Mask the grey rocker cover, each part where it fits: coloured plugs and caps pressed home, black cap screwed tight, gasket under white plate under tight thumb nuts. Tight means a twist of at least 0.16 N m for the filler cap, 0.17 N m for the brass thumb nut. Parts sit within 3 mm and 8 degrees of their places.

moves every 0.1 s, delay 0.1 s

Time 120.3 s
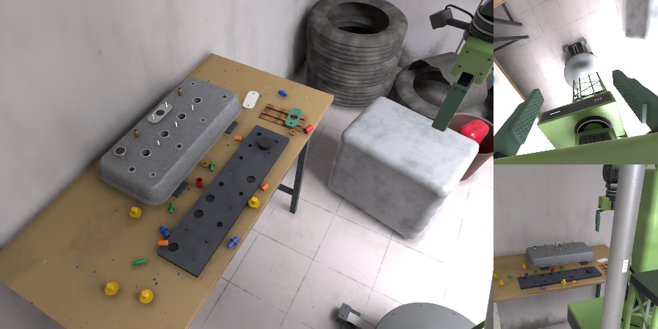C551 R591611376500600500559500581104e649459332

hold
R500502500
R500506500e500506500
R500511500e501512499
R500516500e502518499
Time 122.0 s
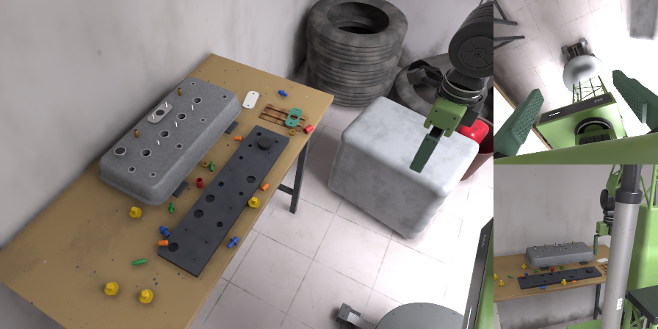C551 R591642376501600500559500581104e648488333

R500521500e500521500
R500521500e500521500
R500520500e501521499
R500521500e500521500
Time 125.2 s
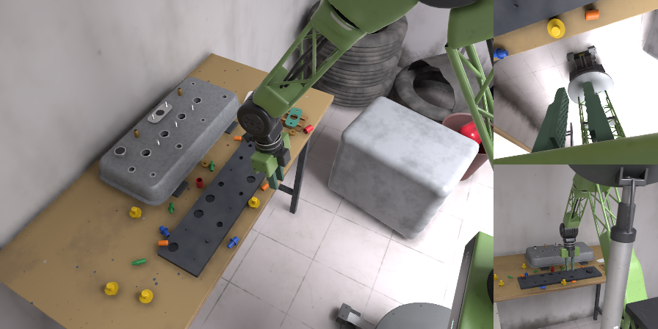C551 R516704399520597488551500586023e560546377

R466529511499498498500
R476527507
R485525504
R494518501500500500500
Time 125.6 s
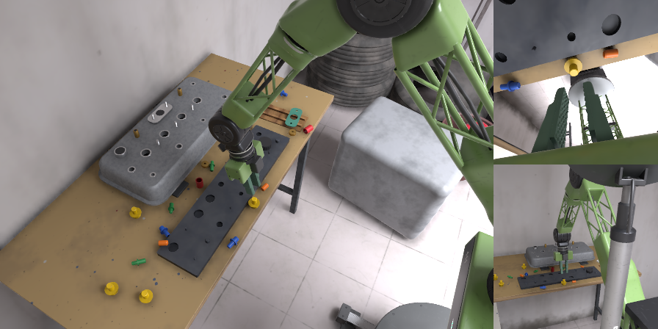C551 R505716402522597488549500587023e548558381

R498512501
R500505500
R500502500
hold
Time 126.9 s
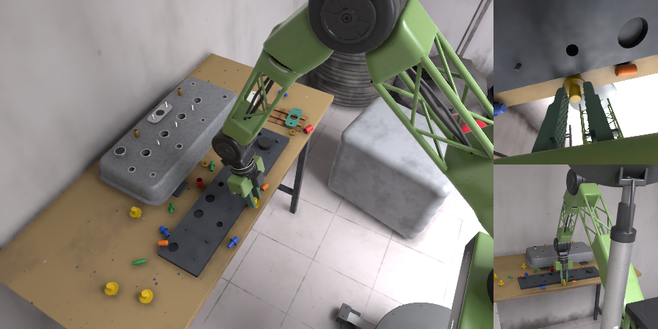C551 R508729401523597487549501587023e542565385

R500500500500500500478
hold
hold
hold
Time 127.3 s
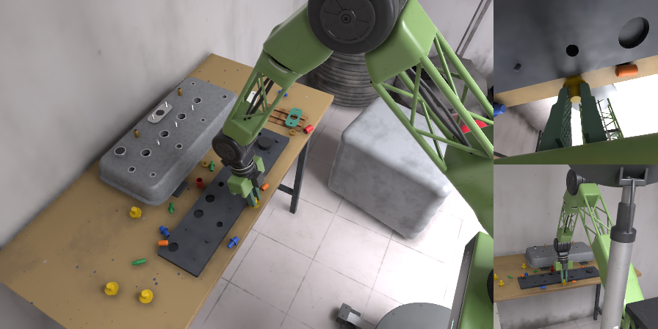C551 R508729401523597487549501587014e542565385

hold
hold
hold
hold
R500494500
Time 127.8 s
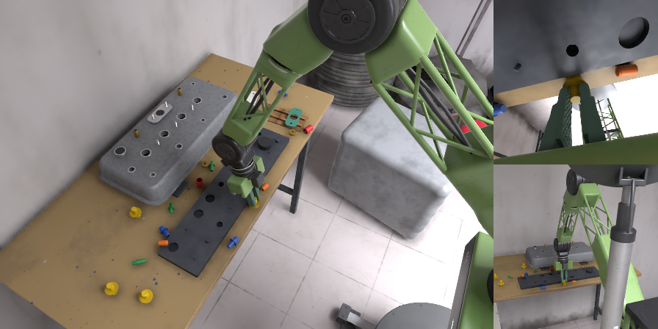C551 R508729401523597487549501587013e542565385

R499487500
R495475501
R489467504
R478462509
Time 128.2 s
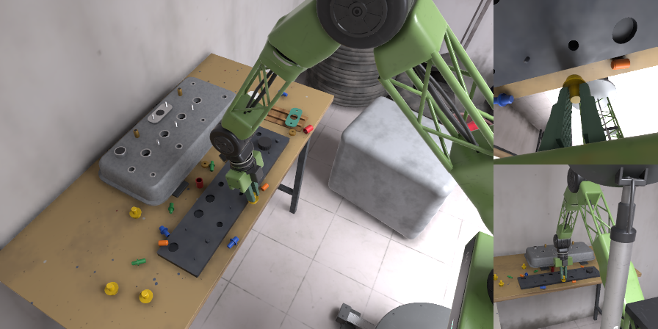C551 R505719402522597487549501587013e546560383

R466463514
R456471517
R451479519
R447487521
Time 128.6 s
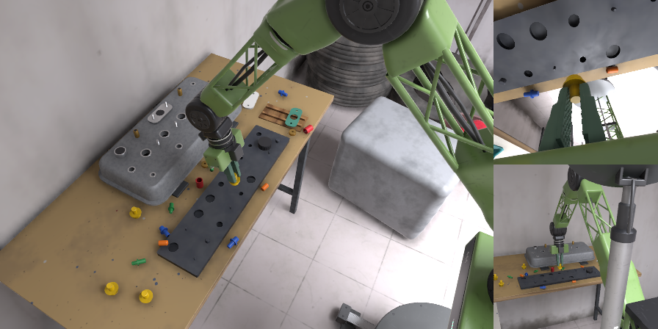C551 R488706409523596487549500587013e545561382

R446491522
R445494522
R445495521
R445496521
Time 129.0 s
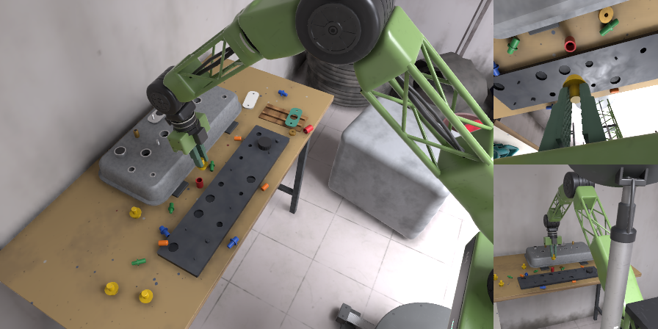C551 R465702418523596486549500587013e535573386

R445496521
R445496521
R446497521
R451499519
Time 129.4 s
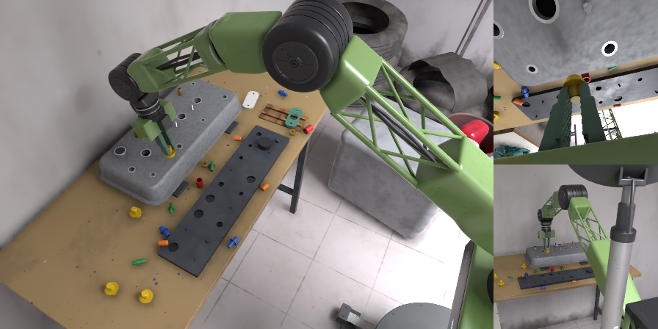C551 R442699427523596487549500587013e523592390

R457503517
R468509513
R478516509
R489515504
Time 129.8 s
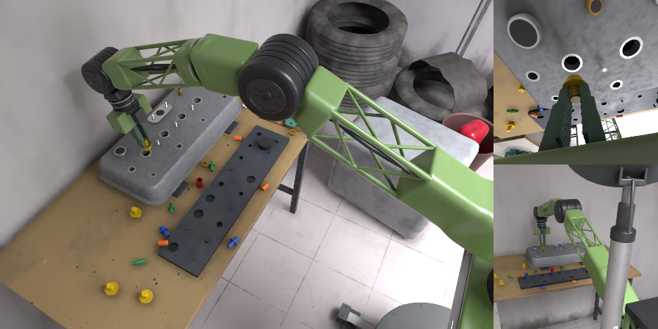C551 R428702433523596487549501587013e514611394

R496512501
R500505500
hold
hold
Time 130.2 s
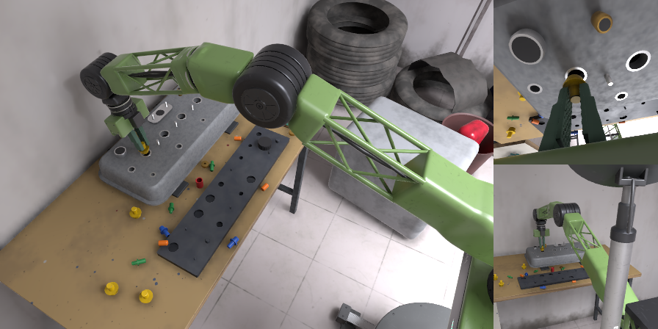C551 R427705433523597487549501587013e513613394

hold
R500501501
R501502502
R502503502500500499500
R501504501
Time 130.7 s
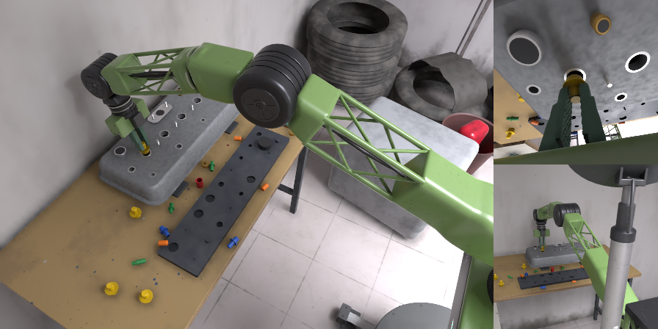C551 R427706434523596487549500587013e513614395

R500505500
R500505500
R500505500
R500505500
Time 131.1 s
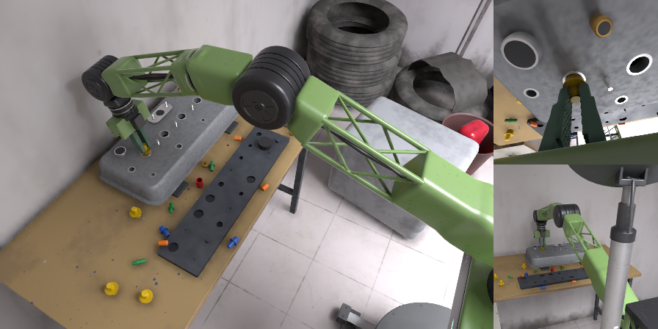C551 R427708434523596487549500587013e512615395

R500504500
R500504500
R500505500
R500505500
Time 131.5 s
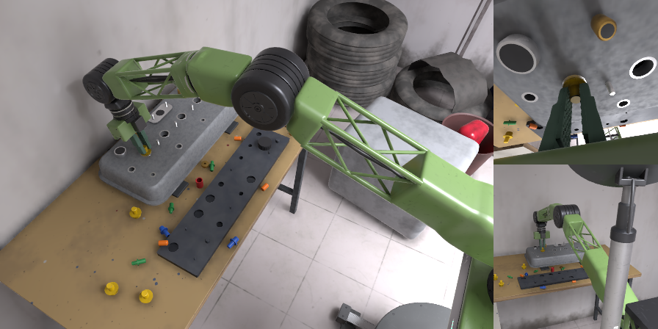C551 R427710434523596487549500587013e512616395

R500503500
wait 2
R500505500
R500508500
R500510500
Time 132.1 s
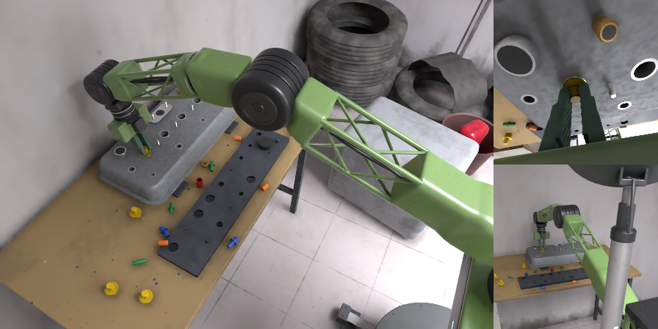C551 R427711434523596487549500587013e512616395

R500512500
R500512500
R500513500
hold
R500514500
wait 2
R500509500
R500505500
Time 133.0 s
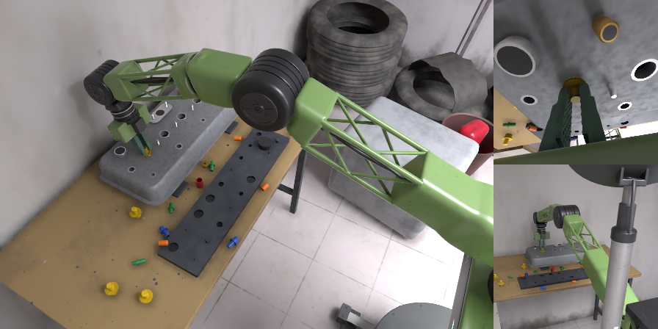C551 R427711434523596487549500587013e512616395

R500502500
R500500500
hold
R500500500500500500510
